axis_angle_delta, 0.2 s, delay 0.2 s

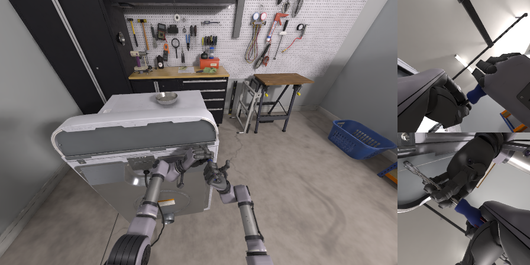R 573 -74 969, 13 -19 97, -1 98 20, 17, tips 5 9 124, 21 40 66, 5 41 67, -11 35 60, -27 36 51. L 639 -57 904, 18 -98 -3, -1 3 -100, 0, tips 14 -46 122, 21 -50 125, 5 -47 124, -11 -48 122, -30 -56 109. Base. Head 0 40. Camera 244 -1 1385, 77 0 -64, 0 -100 0

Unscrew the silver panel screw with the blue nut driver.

right position: 0.5 -1.7 -0.3; rotation: 0.99 0.05 -0.11 13.3; gripper: 1.8; thumb: 0.0 0.0 0.0; index: 0.0 0.3 -0.4; middle: 0.0 -0.1 -0.8; ring: 0.0 0.5 -0.1; little: 0.0 0.0 0.9
left position: 0.3 0.8 0.2; rotation: 0.09 -0.34 0.94 0.4; gripper: 0.0; thumb: 0.7 -3.6 -2.3; index: -0.2 2.2 -1.2; middle: 0.0 0.9 -0.7; ring: 0.0 0.6 -0.3; little: -0.1 0.1 0.0
base: 0.0 0.0 0.0
